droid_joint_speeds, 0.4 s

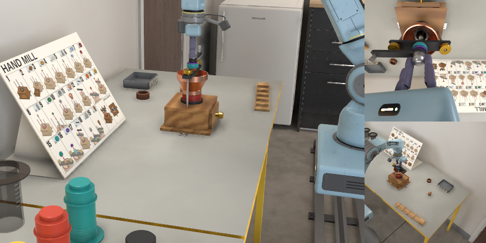R joints 19 26 28 95 -33 74 -22, 559 10 982, 0 1 -100, -24 97 1, 23. Torso joints 427. Base. Camera 230 1432 1312, 23 -91 -35, -97 -25 2

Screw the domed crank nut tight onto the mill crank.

[-0.30, 0.00, -0.44, -0.08, 0.19, 0.00, 1.86, 0.81, 0.000, 0.000, 0.000, 0.000]
